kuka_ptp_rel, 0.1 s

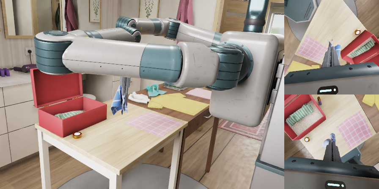R joints 101 4 -91 94 -88 97 133, 560 73 275, 16 -15 -98, -68 -73 0, 2. L joints 92 44 -83 133 84 -83 46, 496 130 247, 23 -22 -95, 69 73 0, 2. Torso joints 722. Base. Camera -111 859 534, 55 -78 -30, -80 -59 7

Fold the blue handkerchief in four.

R: PTP_REL {A1 -0.10, A2 0.68, A3 0.54, A4 0.28, A5 1.21, A6 -0.10, A7 3.66}
R: GRIP(0.0)
L: PTP_REL {A1 0.41, A2 -0.23, A3 0.22, A4 -1.44, A5 2.21, A6 -0.74, A7 -5.11}
L: GRIP(4.5)
